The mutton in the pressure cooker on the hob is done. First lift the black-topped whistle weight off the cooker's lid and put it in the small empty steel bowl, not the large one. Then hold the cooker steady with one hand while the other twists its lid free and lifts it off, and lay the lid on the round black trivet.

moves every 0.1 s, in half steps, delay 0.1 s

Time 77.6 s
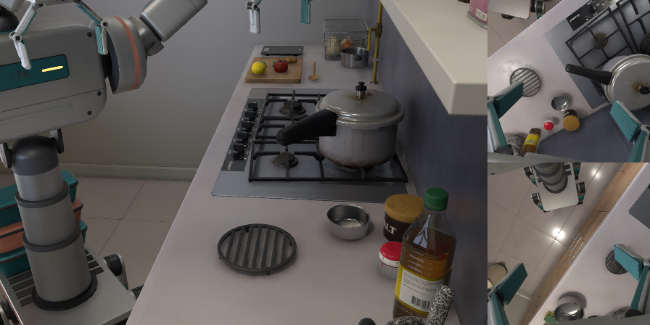C527 R408571505500600500580500560144e339528462 L520568557500600500579500561144e484538624

hold
R500504500 L500504500
R500514500e496508503 L500514500e488498501
R500528500e496522503 L500530500e478502499
R500544498e496536503 L500544498e474512499
R502558496e498548498 L502558498e478524499
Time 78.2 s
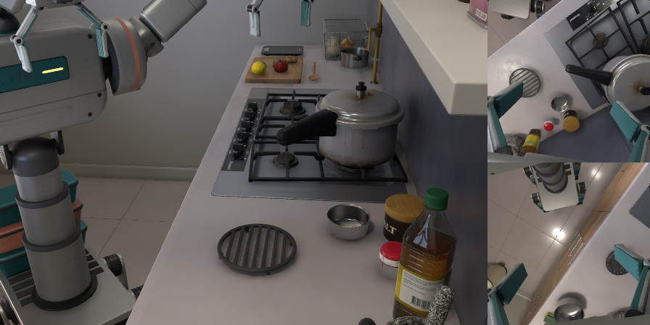C527 R408573506500600500580500560144e339529462 L520571557500600500579500561144e483538624

R502568496e501556492 L502568496e482532498
R502568498502500502500e505560489 L502570498502500500500e484536496
R502562498e505558489 L502564498e487538494
R502556498e507554489 L502556498e489538493
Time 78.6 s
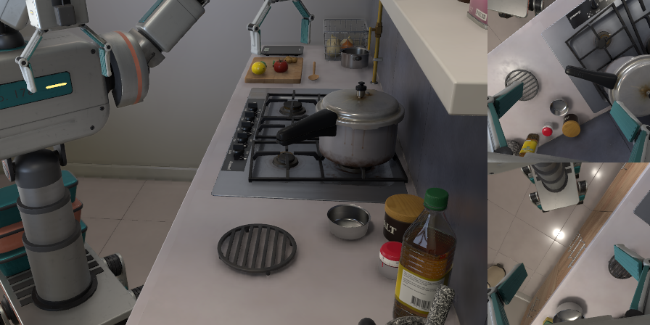C527 R409584505500600500580500560144e339539461 L521582556500600501579500561144e479543624

R502554498e505554489 L502554498500500502500e491538493
R502554498e508554487 L502554498e491538493
R500556498502500500500e508554483 L500556498e493540493
R500554498e510554481 L500556498e491540495
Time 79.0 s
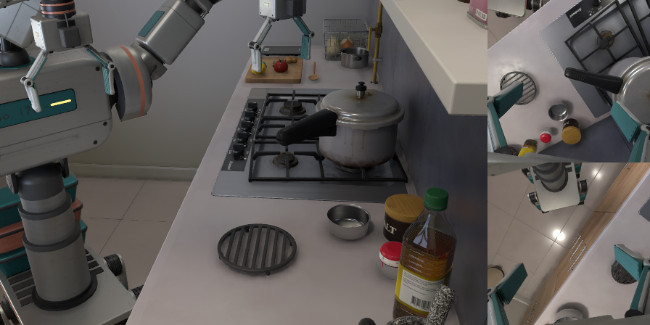C527 R409593505499600501580500560144e341548460 L521592556499600501580500561144e478550623

R500554500e512556481 L500554498e491538495
R500550500e514552482 L500550500e489536495
R500548502e514550484 L500546502e484532496
R500542500e516548484 L498536504e478528495
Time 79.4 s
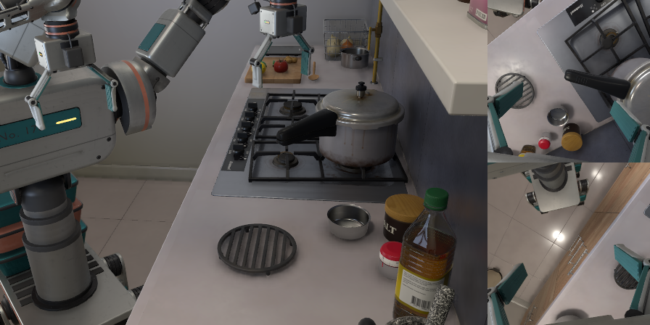C527 R409603504499600502580500560144e343558456 L521601556499600501580500561144e476557623

R502534496e516542484 L495522505500500498500e471518492
L495506505498500498500e472504495
Le480496498
hold
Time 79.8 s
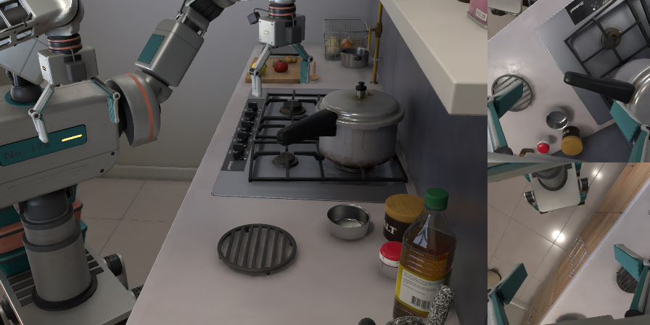C527 R410609504499600502580500560144e345565454 L521606556500600500580500561144e472560622

R500502502502500502500
hold
hold
R500502498500500500500 L505502505504508499460e508506501
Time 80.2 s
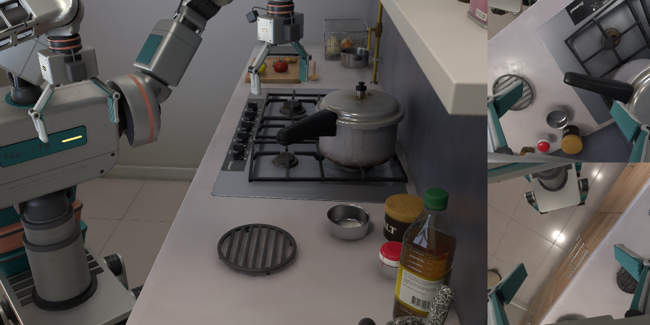C527 R409609504499600502580500560144e345565454 L520605557500600500579500561144e471560622

L512498514506520497460e516512504
L525500523511536493460e521518507
L538502533513552490460e515514506
L545502542518564488461e513516510
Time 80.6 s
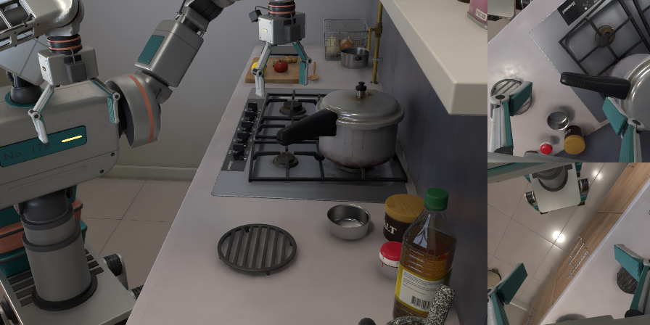C527 R409609504499600502580500560144e345565454 L522605559502600503585497552108e473561623

L548498548520572486500e504510513
L552496549522576485500e498504516
L554498549522578485500e489502521
L554498549522578485500e487504527
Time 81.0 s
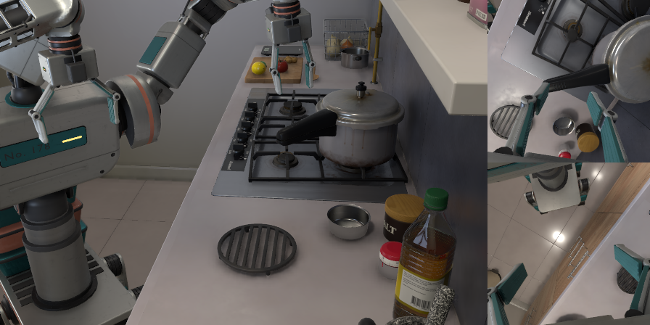C527 R409609504499600502580500560144e345565454 L530605566513599510598486513070e474563625

L554498549522580485500e488508533
L554496549522580483500e487514541
L554496549522578483500e488520545
L554498549522578485500e492526549
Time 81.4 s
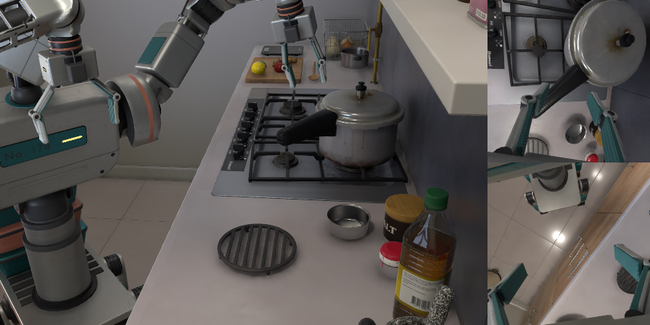C527 R410609504499600502580500560144e345565454 L540604575527595513591479465069e472564630

L554498549522578485500
L554498549522578485500
L552496549522578483500
L553496547522578483500
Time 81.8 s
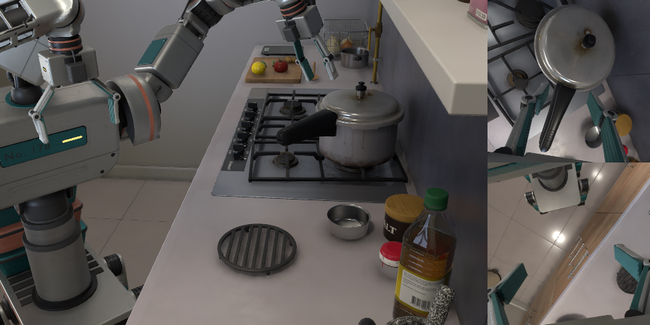C527 R409609504499600502580500560144e345565454 L549604583541591508563478425070e470570639

L553498545522578485500
L555498547522578485500
L553498547522576485500
L549498544522574485500
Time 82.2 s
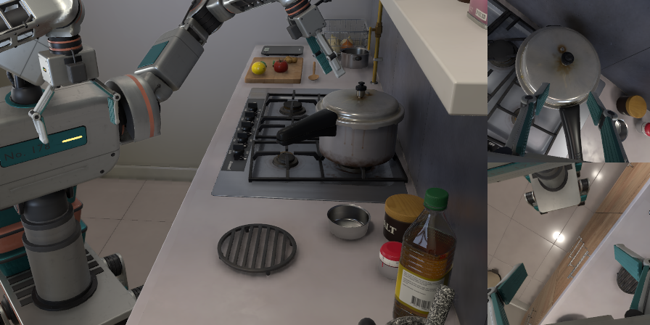C527 R409609504499600502580500560144e345565454 L557603590550586499526484405069e469577649

L544498540520566486500
L535498530516554488500e507538521
L525498523511538491500e508528515
L515500512507522495500
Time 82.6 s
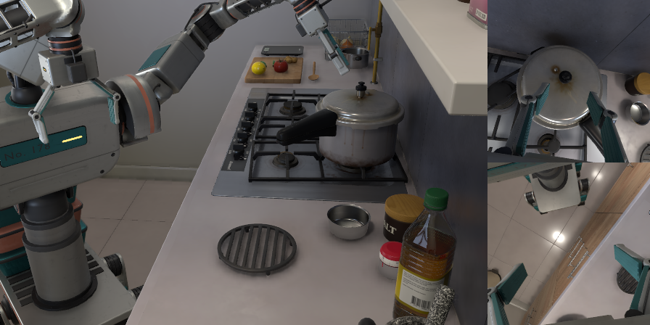C527 R409609504499600502580500560144e345565454 L566603598555582485479497402070e470585655

hold
hold
hold
L502500500
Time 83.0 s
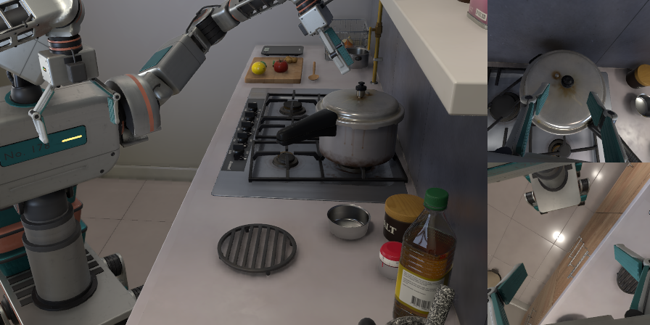C527 R409609504499600502580500560144e345565454 L568603600555582482469500405070e471587656

hold
hold
L508514497
L517530494
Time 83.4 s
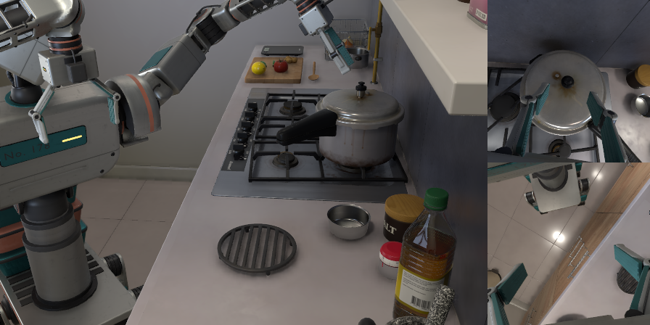C527 R409609504499600502580500560144e345565454 L568603600555582482470500405070e471587655

L531550492
L537560490
L537558490
L533550490
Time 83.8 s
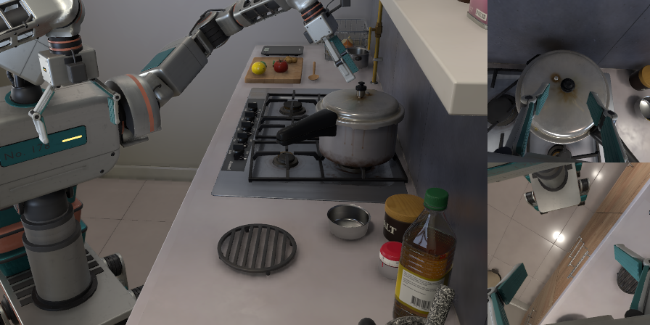C527 R409609504499600502580500560144e345565454 L573610599555582482470500405069e474590655

L527540491
L523534493
hold
L506512499
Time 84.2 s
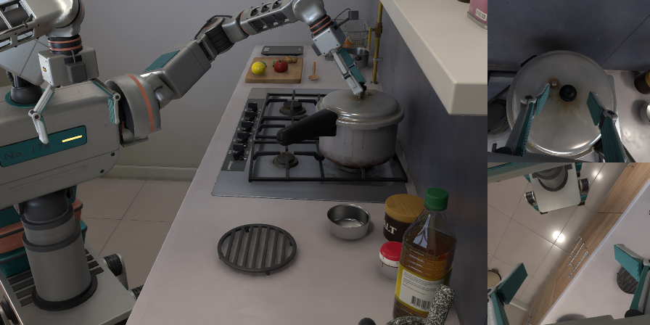C527 R409609504499600502580500560144e345565454 L578618597555582482470500405070e477594654

L502502500
L500500500500500500460
L500500500500500500460
L500500500500500500460
